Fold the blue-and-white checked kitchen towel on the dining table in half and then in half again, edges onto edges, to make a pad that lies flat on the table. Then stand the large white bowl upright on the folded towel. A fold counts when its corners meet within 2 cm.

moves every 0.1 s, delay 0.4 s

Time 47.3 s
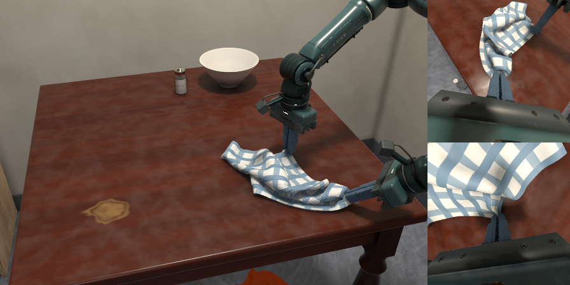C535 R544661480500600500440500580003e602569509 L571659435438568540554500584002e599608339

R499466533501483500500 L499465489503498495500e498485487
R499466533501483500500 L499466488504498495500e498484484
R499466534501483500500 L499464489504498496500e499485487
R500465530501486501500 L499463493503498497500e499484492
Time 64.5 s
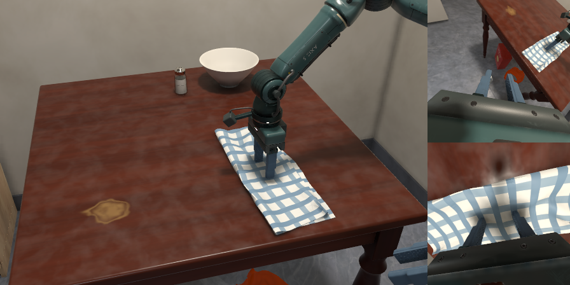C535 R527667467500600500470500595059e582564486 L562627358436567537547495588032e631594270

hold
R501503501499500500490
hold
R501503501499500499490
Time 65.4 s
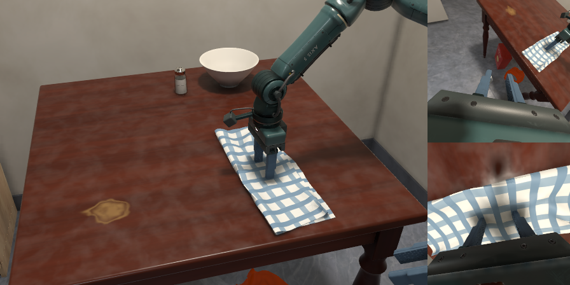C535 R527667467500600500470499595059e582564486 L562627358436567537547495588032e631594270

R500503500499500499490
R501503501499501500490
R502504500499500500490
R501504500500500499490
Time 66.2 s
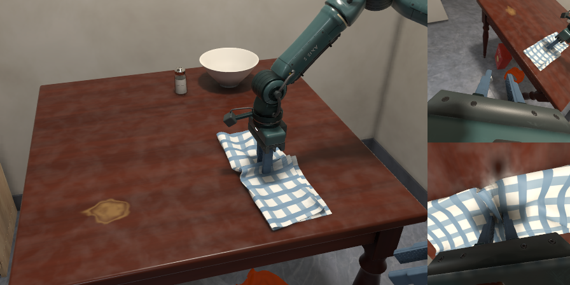C535 R526667467499600500470499595016e582563486 L562626358436567537547495588032e631594270

R501504501
hold
hold
hold
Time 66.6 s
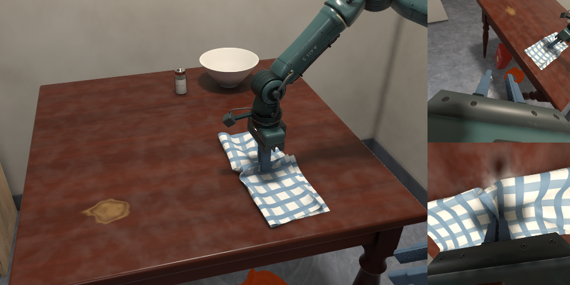C535 R526667467499600500470500595004e582564486 L562627358436567537547495588032e631594270

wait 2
R501491500
R501482501
R501475500
R501473499500501500500
R501470497500502499500
R501466495500503499500
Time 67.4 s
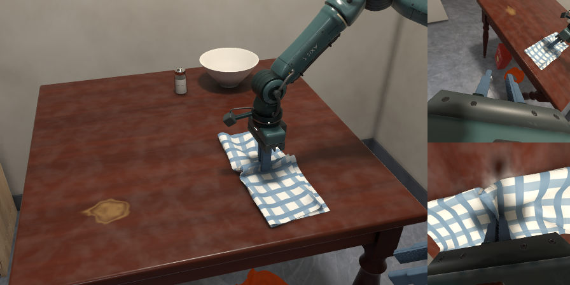C535 R526664467499600500470500595003e583561487 L562627358436567537547495588032e631594270

R502462493501504500500
R502461492501504500500
R503462490500506500500e511484501
R504464488500508499500e510490504
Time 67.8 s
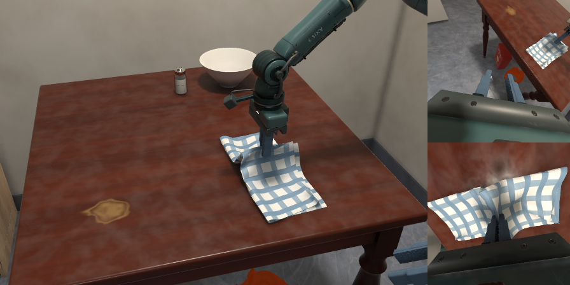C535 R527654467500600500471500596004e586556488 L562627358436567537547495588032e631594270

R506468484500511499500e508491502
R506473480500514500500e505492499
R507476476500516500500e503492496
R508477474501517499500e502494496
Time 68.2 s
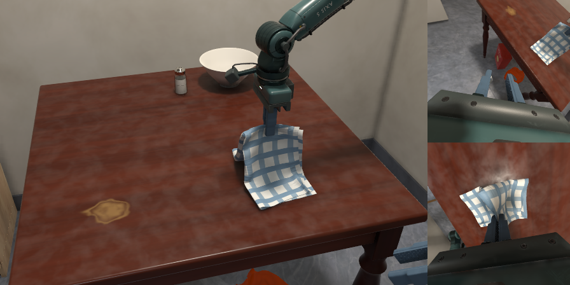C535 R528637463499600500479499598004e591548488 L562627358436567537547495588032e631594270

R509478474501517499500e500497497
R508480476500516500500e500499499
R505487485500510500500e500499499
Re500500500
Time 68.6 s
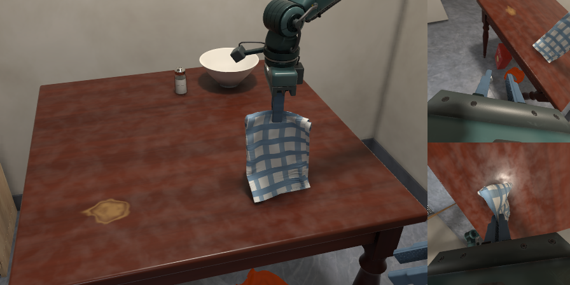C535 R530624454499600500499500600003e594544488 L562627358436567537547495588032e631594270

hold
hold
hold
hold
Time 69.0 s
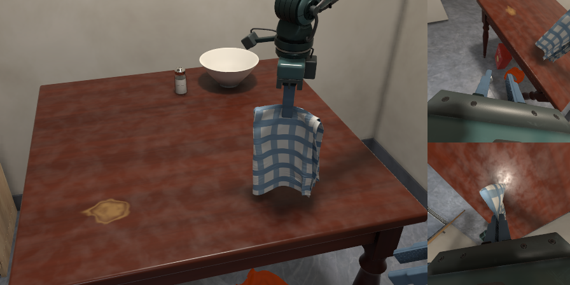C535 R534616444500600501521499598003e594543487 L562626358436567537547495588032e631594270

hold
hold
hold
hold
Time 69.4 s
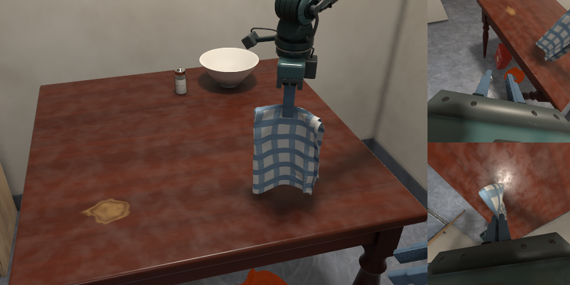C535 R534616444500600501521499598003e594543487 L562627358436567537547495588032e631594270

hold
hold
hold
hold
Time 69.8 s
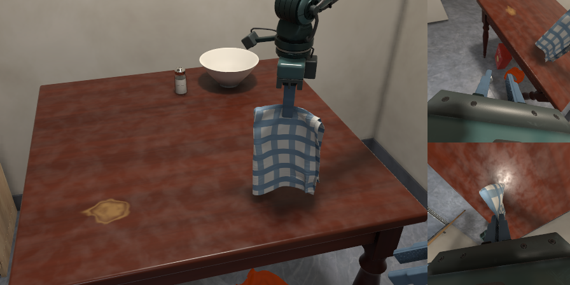C535 R534616444500600501521499598003e594543487 L562627358436567537547495588032e631594270

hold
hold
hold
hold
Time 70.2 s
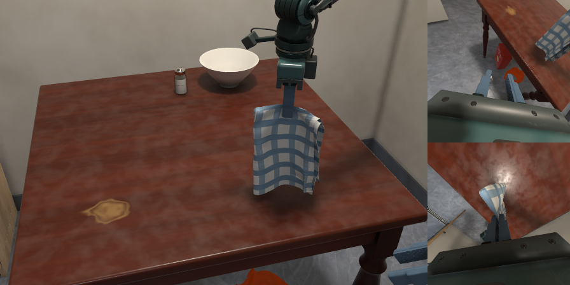C535 R534616444500600501521499598003e594543487 L562627358436567537547495588032e631594270

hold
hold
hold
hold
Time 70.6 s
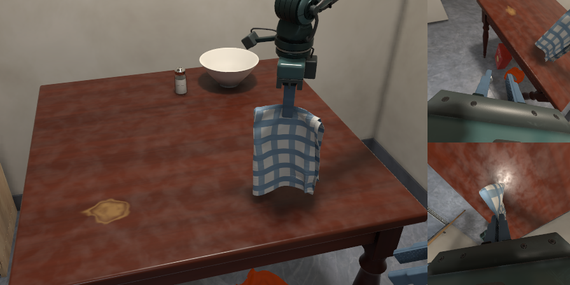C535 R534616444500600501521499598003e594543487 L562627358436567537547495588032e631594270

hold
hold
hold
R502502513498500501500
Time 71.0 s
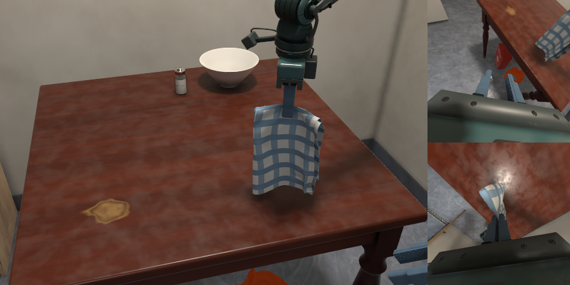C535 R534616444500600501521499598003e594543487 L562627358436567537547495588032e631594270

R505504526495500502500
R507506530493500502500
R507509529493500502500
R506512529493500502500
R506514529492500501500
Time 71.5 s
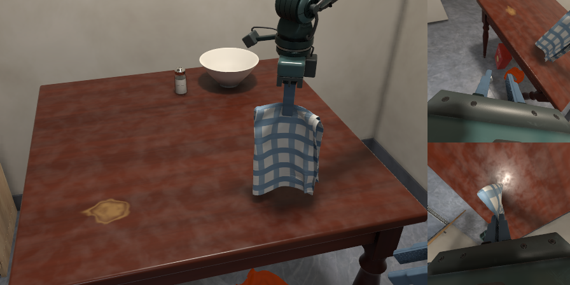C535 R534617448499600499521501598003e595544489 L562627358436567537547495588032e631594270

R506515529491500501500
R506515529491500502500
R506515529491500502500
R506516529490500502500
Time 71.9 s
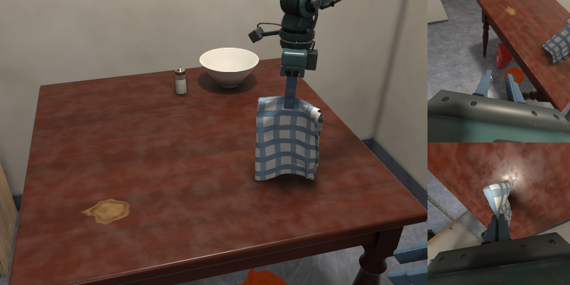C535 R537621462496599487521513597003e604552503 L562627358436567537547495588032e631594270

R506518528490500503500
R505520528489500503500
R505521527487500503500
R506522527487500503500e516553502
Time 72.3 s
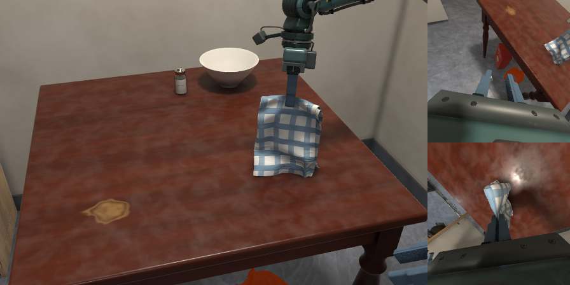C535 R540628475494596473520528594003e613566514 L562627358436567537547495588032e631594270

R506522527487500503500e513538499
R506522527488500502500e510529497
R504522523489500502500e506522496
R504522521490500502500e502515497
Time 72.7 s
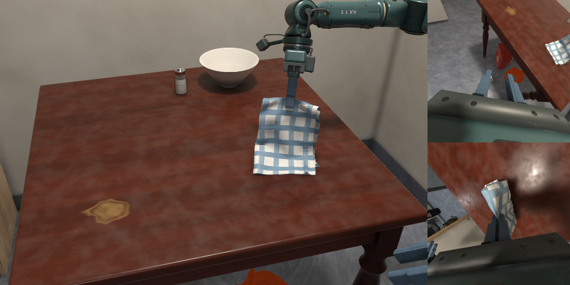C535 R543636487489589456519546587003e623590520 L562627358436567537547495588032e631594270

R504522520490500502500
R503522518491500502500
R503521517492500502500
R503520516493499502500
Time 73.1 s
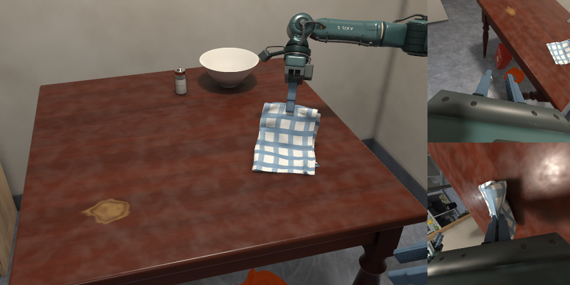C535 R545646499486579441517561577003e627604519 L562626358436567537547495588032e631594270

R502518514495499501500
R501515511497500500500
R502513510
R502512509500500500522
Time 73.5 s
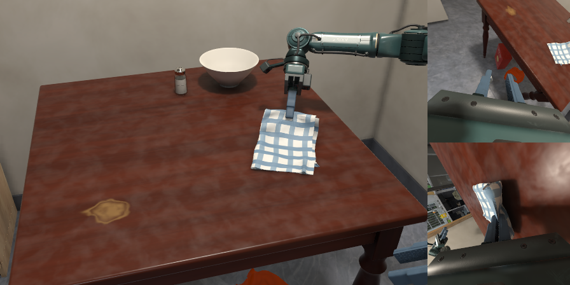C535 R547657508484569430514572568003e625611517 L562626358436567537547495588032e631594270

R501507505
R500501503
R500498502
R500498502
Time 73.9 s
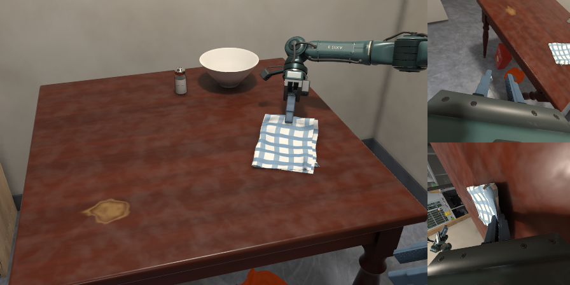C535 R549663513484567428514574566007e621614514 L562627358436567537547495588032e631594270

hold
hold
hold
R501493505500500501503
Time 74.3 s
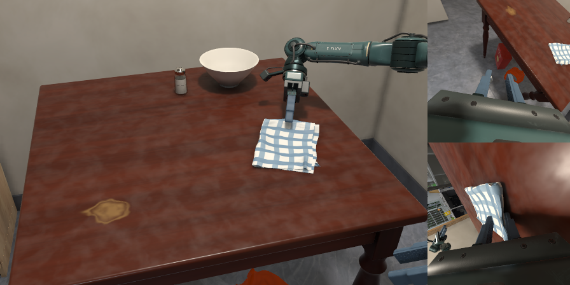C535 R549663514484567428514574566025e620614514 L562627358436567537547495588032e631594270

R502487510501499502510
R503484510506495504500
R503484508512490507514
R503484506518484511500
R502484504523478514520
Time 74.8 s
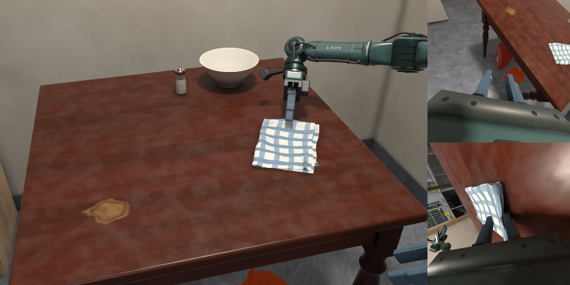C535 R549661515483567428514574566028e620613514 L562627358436567537547495588032e631594270

R501487502525472515500
R500491499525469514521
R500498496523467512500
R500503494521464511520
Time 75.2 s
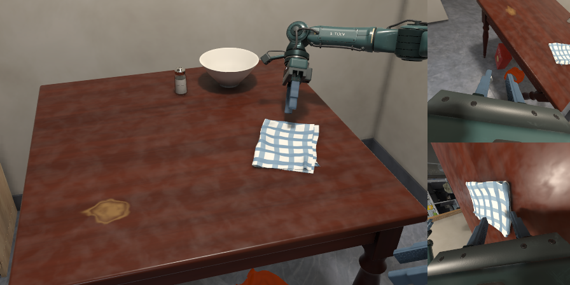C535 R550654518486577438495562578049e624606518 L562627358436567537547495588032e631594270

R500505493520462508500
R500506493519462505519
R500507492519461503500
R500506492517464501500
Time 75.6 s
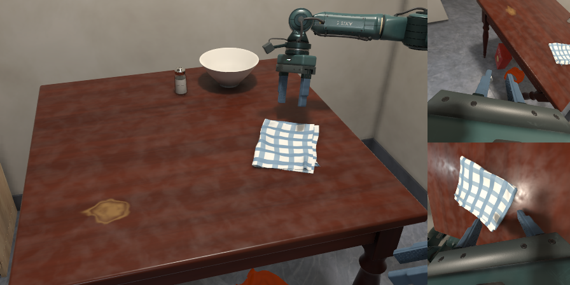C535 R550650517492593465447526580079e628600520 L562627358436567537547495588032e631594270

R500504495510478499500
R500501499503493499500
hold
R500500500
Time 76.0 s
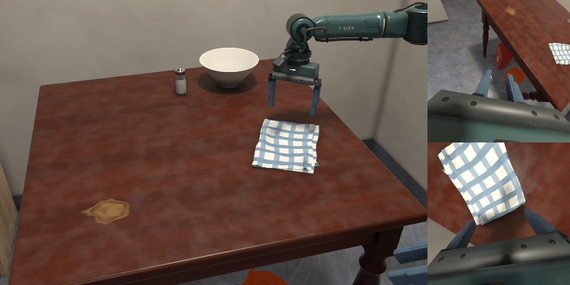C535 R549653514498600491408502539107e626596521 L562627358436567537547495588032e631594270

R500501500
R502507501499498500500
R504513502499496500500
R504516502500496500500
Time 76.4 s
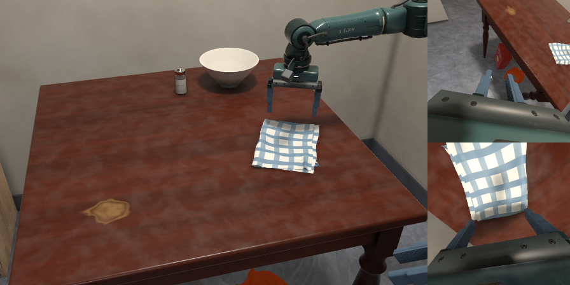C535 R549654513500600500402500520107e624592521 L562627358436567537547495588032e631594270

R502514502500497500500
R501512502500498500500
R501509502
R501507502
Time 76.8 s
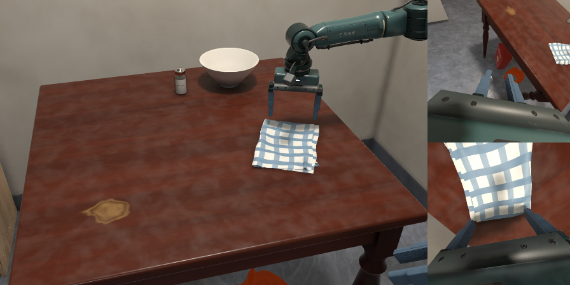C535 R551658513500600499401500516107e625594521 L562627358436567537547495588032e631594270

R501506503
R501505504
R502505505
R503504505
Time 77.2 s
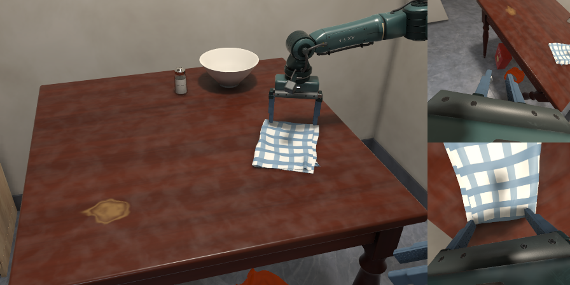C535 R551663515500600499401500514107e625594521 L562627358436567537547495588032e631594270

R503503506
R502502506
R501501504
hold
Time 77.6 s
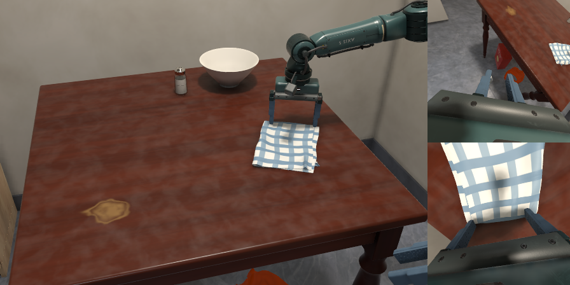C535 R552665517500600499401500514107e626596521 L562627358436567537547495588032e631594270

hold
R500500500
hold
hold
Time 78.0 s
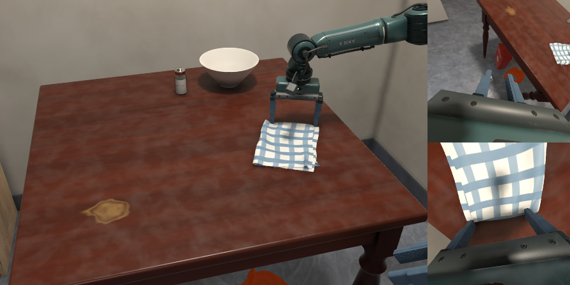C535 R553666518500600499401500514107e627597521 L562627358436567537547495588032e631594270

R500502501
R500503502500499500500
R500503502
R500503501
R500503501
hold
R501503501
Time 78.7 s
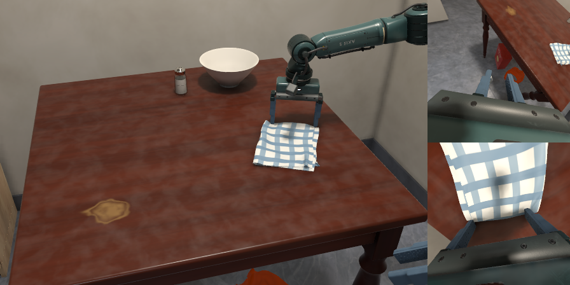C535 R553666519500600499401500513107e627597521 L562627358436567537547495588032e631594270

R501502501501500500500
R501499501
R501494500
R500486495
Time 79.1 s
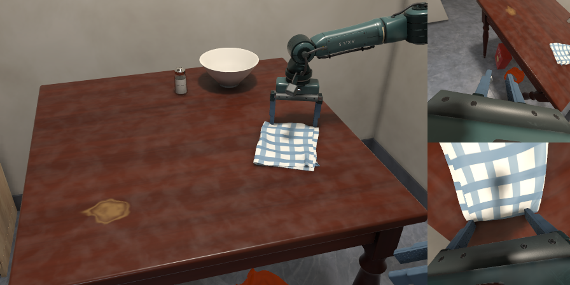C535 R553666519500600499401500513107e626596521 L562627358436567537547495588032e631594270

R499481488500501501500
R498482478501501503500
R497486469501502503500
R495490461501502504500
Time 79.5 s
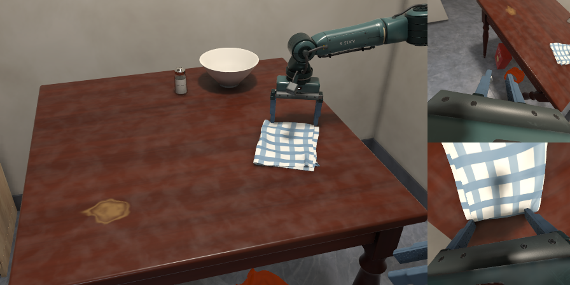C535 R553663518500600500401500513107e628598521 L562627358436567537547495588032e631594270

R494494456501502505500
R494496454500503505500
R494496454500503504500
R495499459500502503500
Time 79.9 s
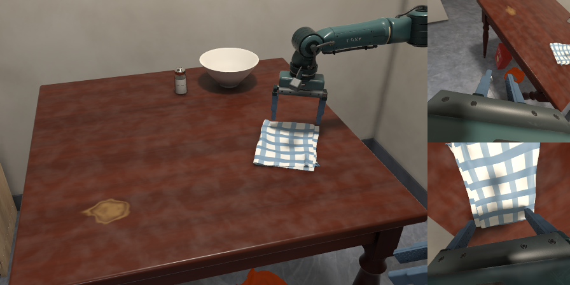C535 R551658507496600501401496515107e628598521 L562627358436567537547495588032e631594270

R496502463500501503500e474457489
R497508467500501502500e475470487
R498511473e476479486
R498507485e487489492
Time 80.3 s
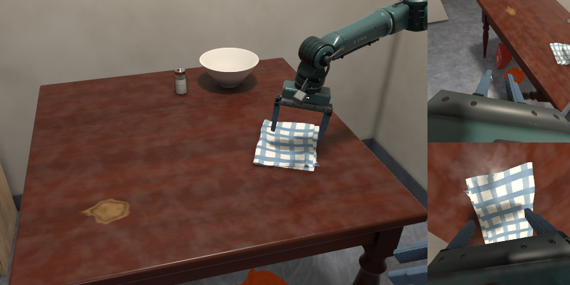C535 R549656488489599503402489519107e622588520 L562627358436567537547496588032e631594270

Re497496498
R500500500
hold
R500501499
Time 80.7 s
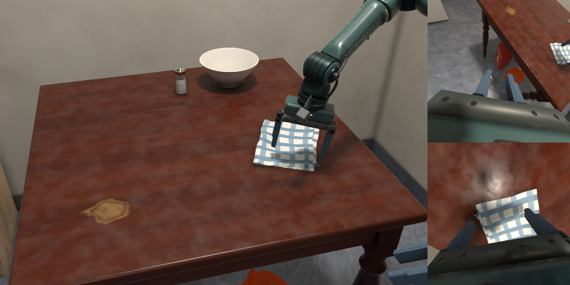C535 R548659474487599503403486519107e610572514 L562627358436567537547495588032e631594270

R498504497
R497507494499501500500
R497509494
R497509496
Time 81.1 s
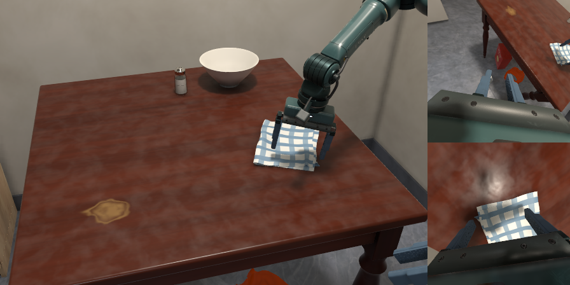C535 R548660474486599503403486519107e609571513 L562627358436567537547495588032e631594270

R498507498
R499504499
R500502500
hold
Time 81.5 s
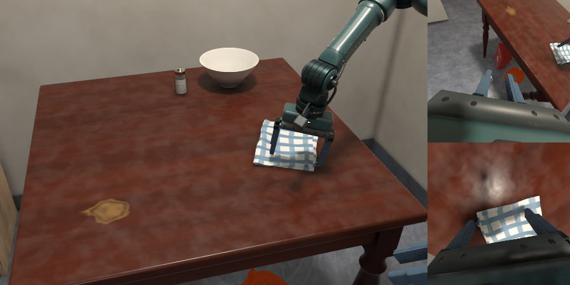C535 R546663472487599502403486520107e605570511 L562627358436567537547495588032e631594270

hold
hold
hold
R500501500
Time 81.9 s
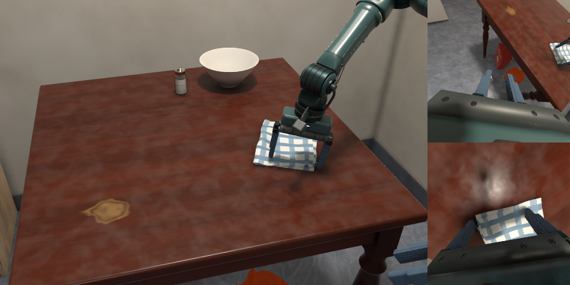C535 R546664471486599502403486520107e604570510 L562627358436567537547495588032e631594270

R500502500
R499502500
R499502500
R500502500
R500502500
hold
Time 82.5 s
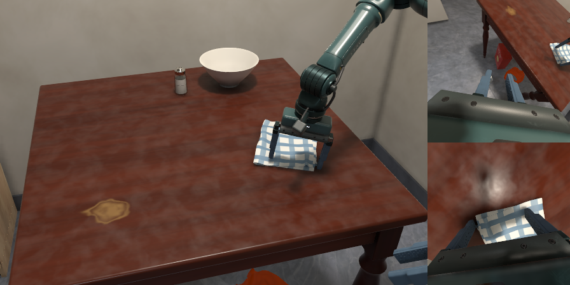C535 R546665471486599502403486520107e604570510 L562627358436567537547495588032e631594270

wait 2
R499502498
R498502497
R497501496
R497501496
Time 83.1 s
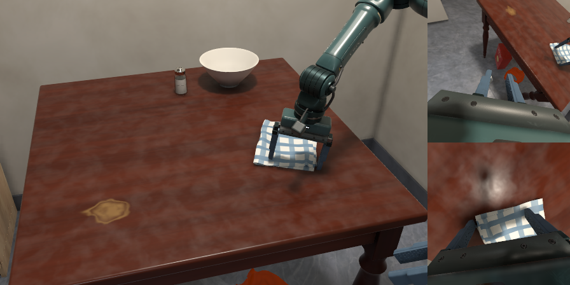C535 R546665471487599502403487520107e603570510 L562627358436567537547495588032e631594270

R496502496
R496502497
R497501497
R497501498
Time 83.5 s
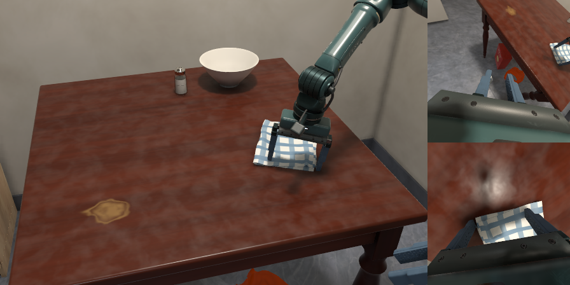C535 R545665470487599502403487520107e601569508 L562627358436567537547495588032e631594270

hold
hold
hold
R501502499501500501488
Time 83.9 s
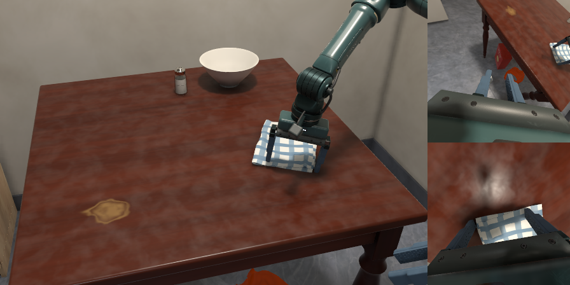C535 R544665468487599502403487520107e600568507 L562627358436567537547495588032e631594270

R504502499
R507502499500500501476
R507502499500500502500
R507502498501500502481
R507502498500500502500
